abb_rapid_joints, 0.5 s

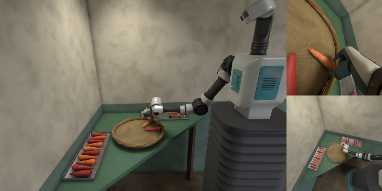R joints 23 10 67 -24 -65 32, 529 -408 66, -15 -23 -96, 83 -55 0, 19, tips 15 23 124, 15 71 125, 7 43 73, -10 40 64, -22 39 59. Torso joints 453. Base. Camera 475 784 717, 7 -94 -34, -100 -6 -5
MoveAbsJ [22.8,9.8,66.8,-23.7,-65.5,31.8], vmax, fine, tool0;
g_MoveTo 19.3;
Set_thumb [14.9,22.5,124.1];
Set_index [14.5,70.6,125.1];
Set_middle [6.7,42.9,73.1];
Set_ring [-9.7,40.4,63.6];
Set_little [-21.7,39.2,59.0];
Set_torso [453.0];
Set_base [0.0,0.0,0.0];

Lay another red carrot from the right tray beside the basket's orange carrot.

MoveAbsJ [15.7,26.7,77.3,2.0,-61.5,13.1], vmax, fine, tool0;
g_MoveTo 19.5;
Set_thumb [15.1,22.3,124.1];
Set_index [14.5,70.4,125.0];
Set_middle [5.8,43.1,74.4];
Set_ring [-9.7,40.4,65.9];
Set_little [-21.5,39.3,59.2];
